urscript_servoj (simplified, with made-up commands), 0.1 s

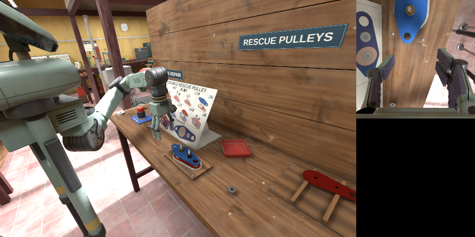R joints -32 106 62 129 60 100 -7, 478 -194 115, 1 -1 -100, -99 12 -1, 78. Torso joints 605. Base. Camera 29 -637 467, 71 57 -42, 59 -80 -8
servoj([-0.5607, 1.8414, 1.0742, 2.2584, 1.0490, 1.7503, -0.1227])
rq_move(88)
set_torso([0.605])
set_base([0.000, 0.000, 0.0000])

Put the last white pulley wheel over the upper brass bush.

servoj([-0.7568, 1.8358, 1.0339, 2.3247, 1.0074, 1.7544, -0.0013])
set_base([0.000, 0.000, 0.0001])
